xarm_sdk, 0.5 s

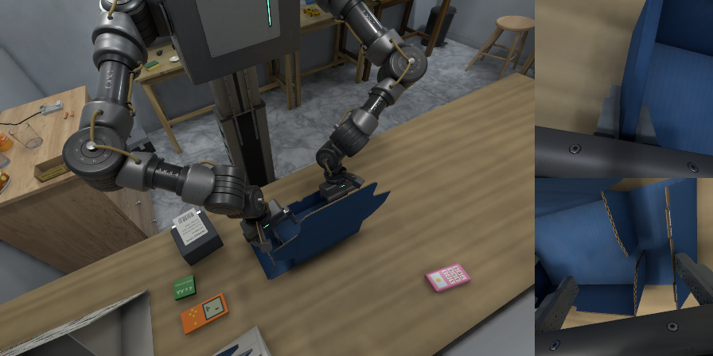R 503 -132 98, 0 31 -95, 0 -95 -31, 109. L 504 108 21, 44 0 -90, 1 -100 1, 9. Base. Camera 849 -246 762, -62 21 -76, 43 89 -11
right.set_servo_cartesian([503.4, -131.9, 97.7, -162.0, 0.0, 0.3])
right.set_gripper_position(842)
left.set_servo_cartesian([504.4, 107.5, 20.9, 179.7, -26.4, 0.8])
left.set_gripper_position(72)
base.move(0.0, 0.0, 0.0)

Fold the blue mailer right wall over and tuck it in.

right.set_servo_cartesian([505.8, -154.2, 29.1, -175.3, -0.3, 0.3])
right.set_gripper_position(847)
left.set_servo_cartesian([506.8, 109.7, 9.5, 180.0, -28.2, 0.8])
left.set_gripper_position(66)
